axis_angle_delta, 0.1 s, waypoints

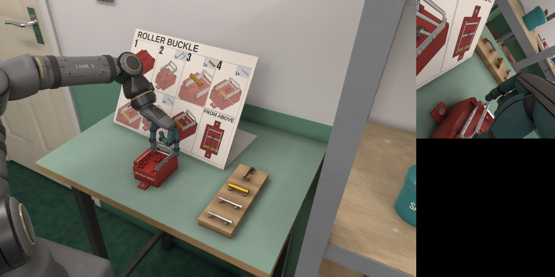R 481 -67 64, -16 3 -99, -19 -98 1, 34, tips 6 11 105, 12 80 106, 5 37 58. Base. Camera -126 -399 573, 77 27 -58, 33 -94 0

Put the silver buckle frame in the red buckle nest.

position: 0.1 0.3 -0.7; rotation: 0.29 -0.87 0.39 0.7; gripper: 6.5; thumb: 1.0 -2.8 -0.3; index: 0.1 0.9 -0.2; middle: 0.0 0.0 0.3
base: 0.0 0.0 0.0
